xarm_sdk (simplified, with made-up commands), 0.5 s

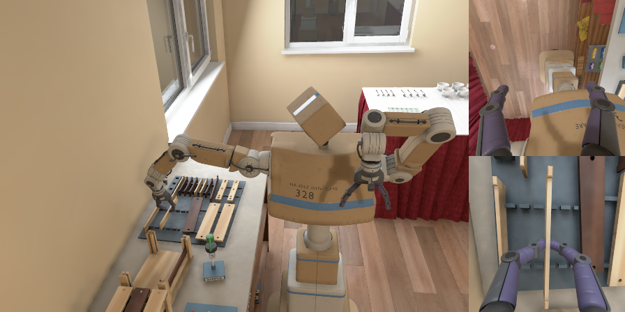R -106 -728 75, -25 8 -96, 7 100 7, 0, tips 0 -8 145, 0 9 146. L 251 132 438, 0 0 -100, 0 -100 0, 126, tips 0 75 146, 0 -74 147. Base. Camera 1357 -79 1271, -85 -17 -50, -16 98 -6
right.set_servo_cartesian([-106.3, -727.9, 74.7, 176.1, -14.8, 177.1])
right.set_gripper_position(1)
right.move_thumb(0.0, -7.5, 145.1)
right.move_index(0.0, 9.2, 145.6)
left.set_servo_cartesian([250.9, 131.7, 438.4, -180.0, 0.1, 0.0])
left.set_gripper_position(850)
left.move_thumb(0.0, 74.6, 146.0)
left.move_index(0.0, -74.0, 146.6)
base.move(0.0, 0.0, 0.0)

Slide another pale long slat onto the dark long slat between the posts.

right.set_servo_cartesian([-63.4, -709.8, 141.5, 175.9, -14.9, 176.9])
right.set_gripper_position(0)
right.move_thumb(0.0, 19.3, 129.0)
right.move_index(0.0, -28.6, 119.1)
left.set_servo_cartesian([250.8, 131.9, 438.4, -180.0, 0.1, 0.0])
base.move(-0.2, 0.0, 0.0)
